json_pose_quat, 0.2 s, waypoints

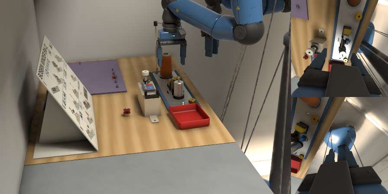R 242 -38 952, 0 0 -100, -8 -100 0, 36. L 316 168 962, 1 1 -100, -74 -67 -1, 79. Base. Camera -413 1462 1480, 50 -76 -41, -84 -54 -3
{"right": {"position": [0.242, -0.038, 0.952], "rotation": [0.002, -0.999, 0.039, 0.001], "gripper": 0.036}, "left": {"position": [0.316, 0.168, 0.962], "rotation": [0.006, -0.914, 0.405, -0.001], "gripper": 0.079}, "base": [0.000, 0.000, 0.000]}

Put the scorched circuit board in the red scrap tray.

{"left": {"position": [0.313, 0.143, 0.953], "rotation": [0.002, -0.914, 0.405, -0.003]}}
